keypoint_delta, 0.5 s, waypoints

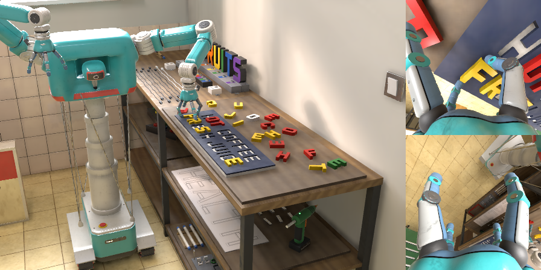R -652 521 1903, 0 100 0, 94 0 35, 126, tips 0 -73 123, 72 0 123, 0 72 123, -72 0 123. L -74 801 2083, 1 100 -2, 95 -1 31, 59, tips 0 36 124, 99 0 106, 0 -37 123, -98 0 106. Base. Camera 844, -1 40 92, 100 2 0

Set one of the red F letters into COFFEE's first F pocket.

R500500500 L499481504513499495488500507t500506500i498500502m500496500r502500502 B500500500
